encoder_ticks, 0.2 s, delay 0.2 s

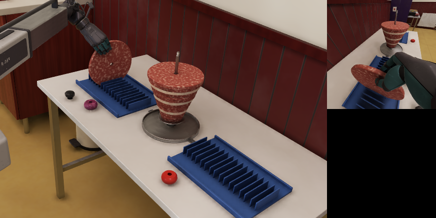R joints -20 89 294 -44 -86 142, 875 136 211, 57 -7 -82, -28 -95 -11, 12, tips 15 35 123, 21 62 123, 4 61 124, -13 61 120, -27 61 108. Torso joints 632. Base. Camera -418 -869 886, 76 40 -52, 51 -86 7
1825,3060,294,1548,1073,3661,12,15,35,123,21,62,123,4,61,124,-13,61,120,-27,61,108,632,0,0,2048

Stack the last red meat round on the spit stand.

1825,3060,295,1549,1073,3661,0,17,50,116,21,55,121,4,56,122,-12,54,119,-27,57,108,632,0,0,2048
